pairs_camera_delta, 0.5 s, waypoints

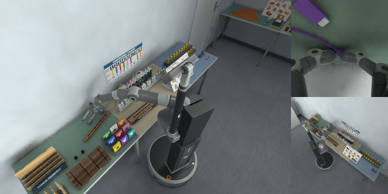R -556 169 1731, -48 53 70, -32 63 -71, 7, tips 0 -19 157, 30 114 165, 0 11 159, -30 114 166. Base. Camera 1442, 0 -65 -76

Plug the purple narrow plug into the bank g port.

position x=+4 y=-1 z=+1 rotation rx=+0.8 ry=-9.2 rz=-11.1 grip=+17 thumb thumb_x=+0 thumb_y=-7 thumb_z=+0 index index_x=+0 index_y=+7 index_z=-5 middle middle_x=+0 middle_y=+10 middle_z=+1 ring ring_x=+0 ring_y=+7 ring_z=-6 | base forward=+0 left=+0 turn_left=+0.0
